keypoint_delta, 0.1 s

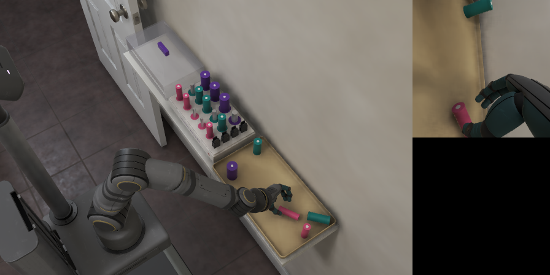R 169 1304 612, 47 86 -18, 47 -7 88, 36, tips 13 15 104, 18 64 105, 3 63 105. Base. Camera 1347, -4 83 55, 100 4 0

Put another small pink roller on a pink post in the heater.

R500511499505499508497500493t500505500i500495500m500496500 B500500500
